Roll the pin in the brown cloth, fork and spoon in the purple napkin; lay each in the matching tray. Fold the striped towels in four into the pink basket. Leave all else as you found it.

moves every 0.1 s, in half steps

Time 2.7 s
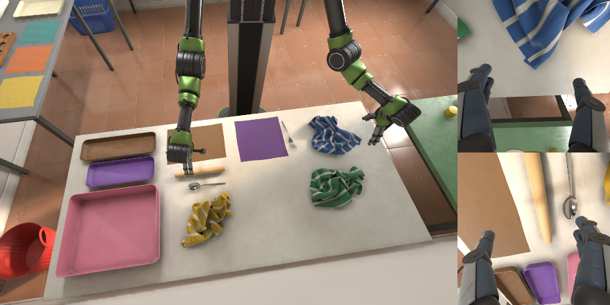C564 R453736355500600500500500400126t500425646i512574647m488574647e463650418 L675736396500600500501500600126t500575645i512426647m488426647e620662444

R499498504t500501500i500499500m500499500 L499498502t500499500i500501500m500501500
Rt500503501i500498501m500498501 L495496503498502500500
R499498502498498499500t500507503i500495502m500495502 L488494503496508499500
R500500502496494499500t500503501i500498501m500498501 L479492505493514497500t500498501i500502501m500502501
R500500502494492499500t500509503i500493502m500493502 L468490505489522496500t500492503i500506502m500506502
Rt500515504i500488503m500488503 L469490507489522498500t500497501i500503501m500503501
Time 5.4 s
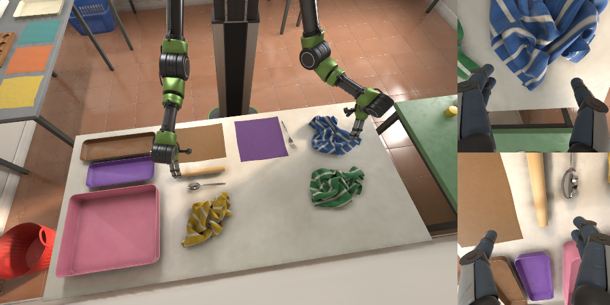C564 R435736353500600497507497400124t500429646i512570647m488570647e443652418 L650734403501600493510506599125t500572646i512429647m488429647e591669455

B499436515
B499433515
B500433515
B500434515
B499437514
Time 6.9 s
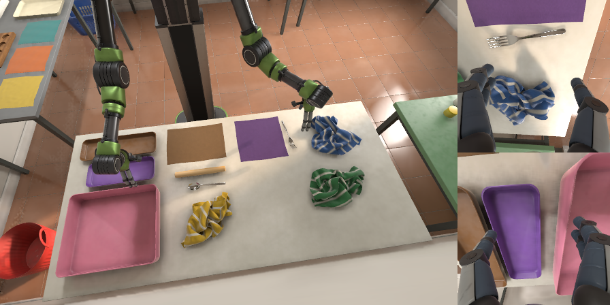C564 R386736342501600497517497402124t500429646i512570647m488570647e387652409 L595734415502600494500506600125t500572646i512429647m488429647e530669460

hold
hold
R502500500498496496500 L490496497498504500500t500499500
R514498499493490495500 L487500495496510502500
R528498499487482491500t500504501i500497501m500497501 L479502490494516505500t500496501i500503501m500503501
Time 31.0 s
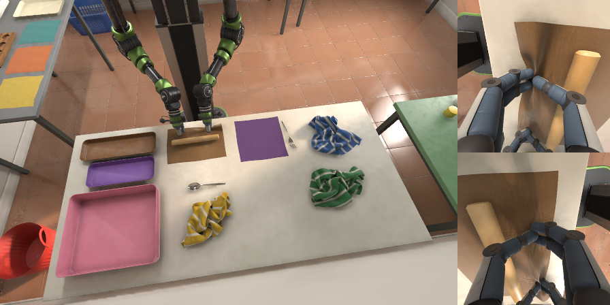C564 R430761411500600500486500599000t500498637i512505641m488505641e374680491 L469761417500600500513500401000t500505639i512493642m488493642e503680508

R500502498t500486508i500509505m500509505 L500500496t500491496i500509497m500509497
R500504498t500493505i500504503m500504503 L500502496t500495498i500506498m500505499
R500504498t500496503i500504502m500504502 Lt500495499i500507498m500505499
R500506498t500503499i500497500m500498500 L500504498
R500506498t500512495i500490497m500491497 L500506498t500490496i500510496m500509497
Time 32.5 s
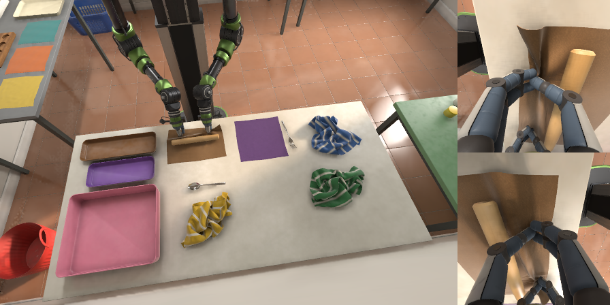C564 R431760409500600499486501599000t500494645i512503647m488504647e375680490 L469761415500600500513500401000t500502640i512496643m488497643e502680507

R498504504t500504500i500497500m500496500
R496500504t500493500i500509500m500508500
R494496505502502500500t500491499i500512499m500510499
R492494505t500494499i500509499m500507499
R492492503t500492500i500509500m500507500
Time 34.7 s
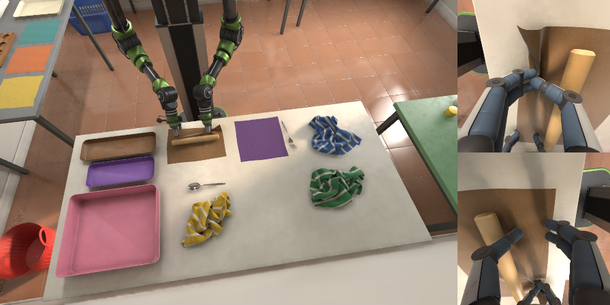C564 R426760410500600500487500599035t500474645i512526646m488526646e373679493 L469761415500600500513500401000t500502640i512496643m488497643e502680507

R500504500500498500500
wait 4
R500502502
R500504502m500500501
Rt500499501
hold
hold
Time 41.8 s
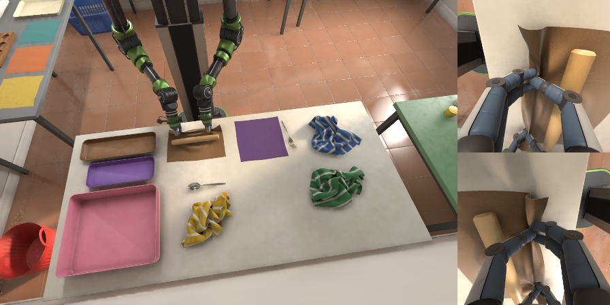C564 R427761410500600500486500599000t500496642i512507644m488506644e374680493 L469761415500600500513500401000t500502640i512496643m488497643e502680507

hold
hold
hold
hold
hold
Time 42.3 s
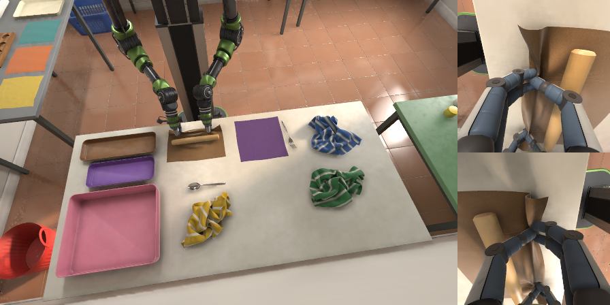C564 R427761410500600500486500599000t500496642i512507644m488506644e374680493 L469761415500600500513500401000t500502640i512496643m488497643e502680507

hold
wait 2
R500500500 L500498500
R500494500 L500492500
R500488498500502500500 L500486500
R500480496 L500480498m500512494
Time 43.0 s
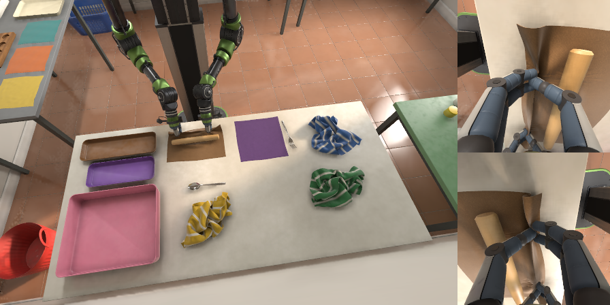C564 R426760410500600500487500599000t500496642i512507644m488506644e374680493 L469759415500600500513500401000t500501640i512497643m488497643e502680507

R499474494 L500474496t500487493i500512494
R501472492 L502472496
R501472492502500500500 L501472494502500500500
R503472488504500500500 L501474490504500502500i500513494
R501474486506500501500 L503474486506500501500m500513494
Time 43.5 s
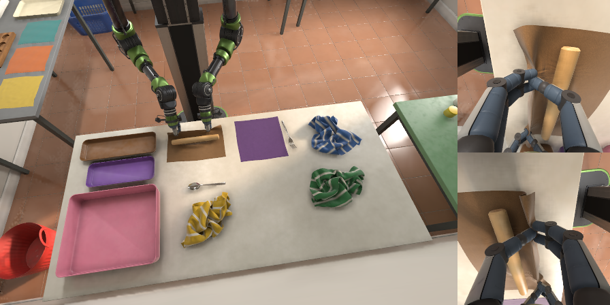C564 R427755408500600501487499599000t500496642i512507644m488506644e374680492 L469755414500600501513501401000t500500640i512497643m488497643e502680507

R502476484508500501500 L502476484508500501500
R502480482510500501500 L502478482510500501500t500486492
R504482480512500501500 L502482478510500501500
R504484476512500503500 L504484476512500501500
R504486474514500503500 L504488474514500501500i500513493m500513493
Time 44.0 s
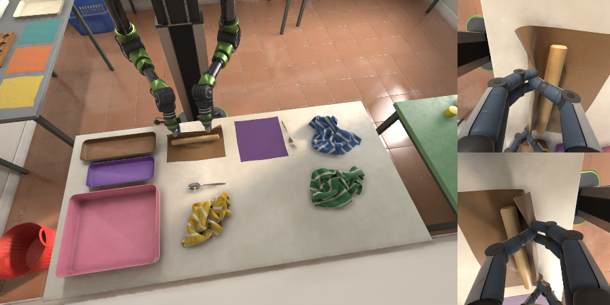C564 R427750404499600510487490599000t500495642i512507644m488506644e379681488 L470750409499600509513509401000t500500640i512497644m488497644e499681502

R504490474514500503500 L503490472516498502500
R503492472516500502500 L503490472516500502500
R503494472516500502500 L505492471516500502500
R503496472518500502500 L504496474516500502500
R504498478514500503500 L504500478514500503500
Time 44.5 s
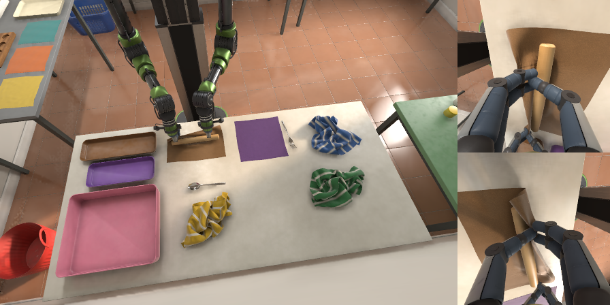C564 R428749398497598522487478597000t500495642i512506644m488505644e385682478 L471749403497598521513521403000t500500640i512497644m488497644e495682492

R503500486510500501500 L503500486510500501500
R502500496
hold
Lt500489495i500511495m500511495
Lt500495498i500506498m500506498
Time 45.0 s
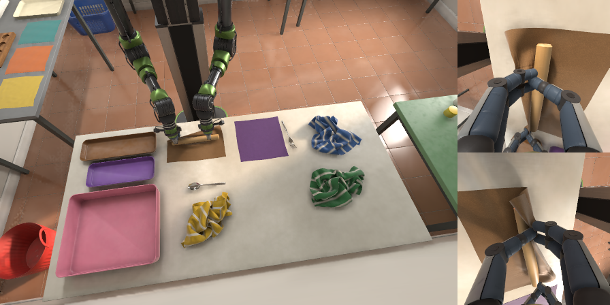C564 R428749396497597525487475596000t500495642i512506644m488505644e387682475 L471749402497597524513524404000t500500641i512497644m488497644e494681488

Lt500501501i500501500m500501500
Lt500503501i500499500m500499500
L499498506498500500500t500505502i500498501m500498501
L497498512494500499500t500510503i500493502m500492502
L496498522490500499500t500512503i500490502m500490502
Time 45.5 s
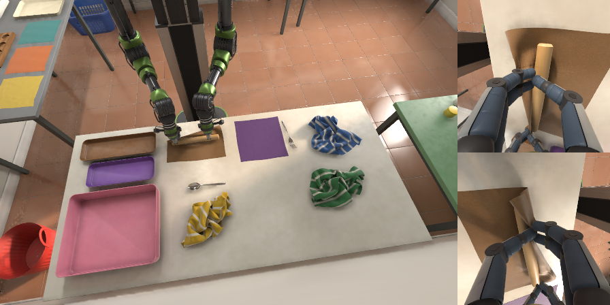C564 R428749396497597525487475596000t500495642i512506644m488505644e387682475 L471749402497597522513523403000t500508644i512493646m488492646e494682489

L495498529486500497500t500510502
L493498533484500498500t500509501i500491500m500492500
L491500535484500498500
L491502537484500498500t500507500i500492500m500492500
L491502537482500498500t500504500i500495500m500495500
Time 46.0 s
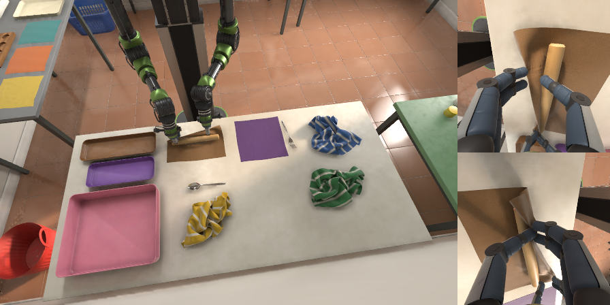C564 R428749396497597525487475596000t500495642i512506644m488505644e387682475 L469749409499599511513511402022t500520645i512481647m488481647e498681499

L491506537482500498500t500506500i500493500m500493500
L491510535484500498500
L493512529486500499500t500505500i500495500m500495500
L494510523490500499500
hold
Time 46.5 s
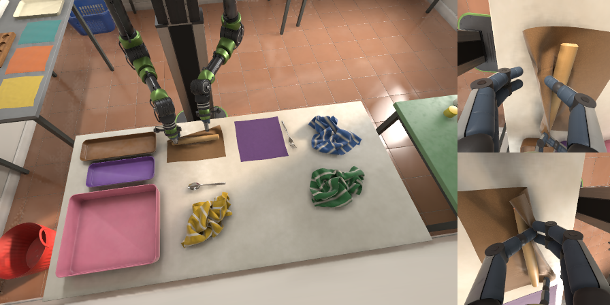C564 R428749396497597525487475596000t500495642i512506644m488505644e387682475 L468751415500600501513501401035t500526645i512474647m488475647e503680508

hold
L498500502
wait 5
L498500502
hold
hold
hold
L500502502
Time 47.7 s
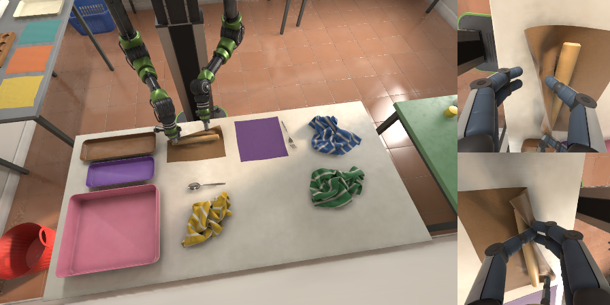C564 R428749396497597525487475596000t500495642i512506644m488505644e387682475 L467751415500600500513500401036t500527645i512474647m488474647e503680508

L500504502
L500510502
L500514502
L500518504
L500520504498500500500
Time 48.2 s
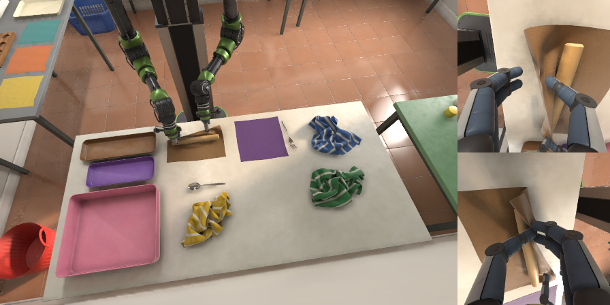C564 R428749396497597525487475596000t500495642i512506644m488505644e387682475 L467754415500600500514500401036t500527645i512474647m488474647e503680508

L500520504
L500518504
L498514502
L498510502
hold
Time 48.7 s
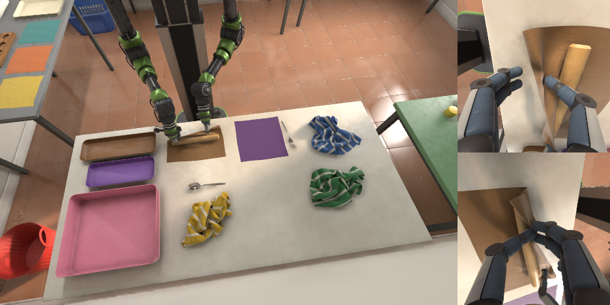C564 R428749396497597525487475596000t500495642i512506644m488505644e387682475 L467757415500600499514499401036t500527645i512474647m488474647e503680507

hold
L500500502
L500500502
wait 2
Lt500499500i500502500m500502500
L500498500t500494499i500505499m500505499
L500498498t500499500i500501500m500501500
Lt500492498i500507498m500507498
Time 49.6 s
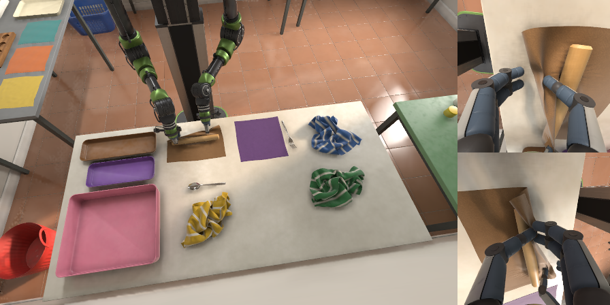C564 R428749396497597525487475596000t500495642i512506644m488505644e387682475 L467758415500600499513499401030t500524645i512477646m488477646e503680507

L500500498t500499501i500502501m500502501
Lt500497500i500503500m500503500
L500500498t500490497i500508498m500508498
Lt500496500i500505500m500505500
L500498498t500498501
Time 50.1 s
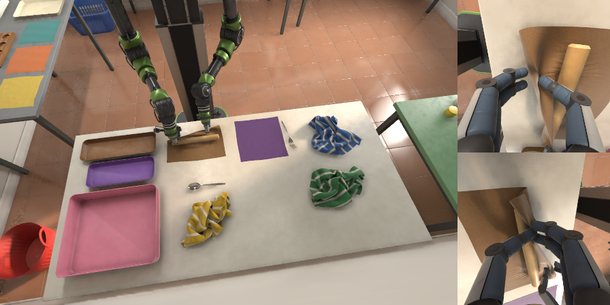C564 R428749396497597525487475596000t500495642i512506644m488505644e387682475 L467758415500600500513500401014t500516643i512484645m488484645e503680507

Lt500500501i500501501m500501501
L500498498t500500502i500501501m500501501
L500500500502500500500t500495499i500504499m500504499
L500500500t500487495i500510496m500510496
Lt500497499i500503499m500503499
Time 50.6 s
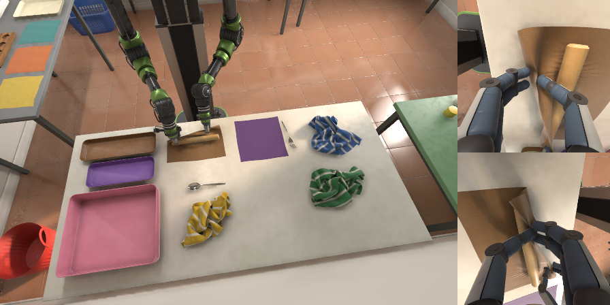C564 R428749396497597525487475596000t500495642i512506644m488505644e387682475 L468758414500600500513500401011t500515645i512486646m488486646e502680506

Lt500503501i500498501m500498501
Lt500507503
Lt500504502
hold
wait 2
Lt500495500i500504500m500504500
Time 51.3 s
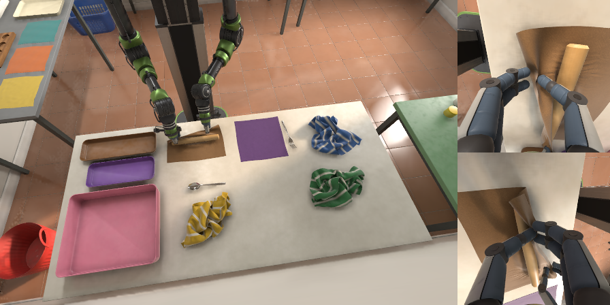C564 R428749396497597525487475596000t500495642i512506644m488505644e387682475 L468758414500600500513500401012t500515645i512486646m488486646e502680506

hold
Lt500495500i500504500m500504500
Lt500495500i500504500m500504500
Lt500495500i500504500m500504500
Lt500495500i500504500m500504500
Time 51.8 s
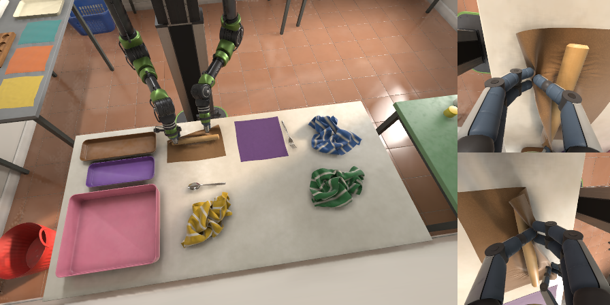C564 R428749396497597525487475596000t500495642i512506644m488505644e387682475 L468758414500600500513500401000t500507646i512492646m488492646e502680506

Lt500495500i500505500m500505500
Lt500495500i500505500m500505500
Li500505500m500505500
Lt500498499i500506499m500507499
Lt500492496i500506497m500506497
Lt500486493i500510495m500511495
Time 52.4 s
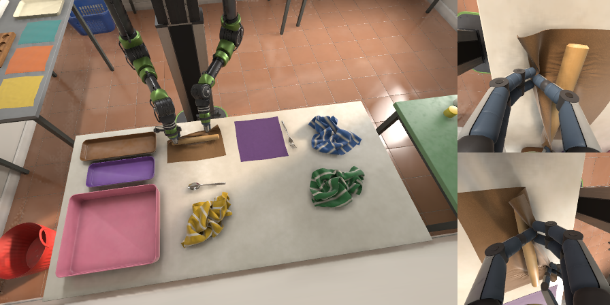C564 R428749396497597525487475596000t500495642i512506644m488505644e387682475 L468758414500600500513500401000t500506647i512495647m488495648e502680506

Lt500480490i500514493m500514493
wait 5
L500496500
L502492498
L501486494500500502500
L501482490502500502500
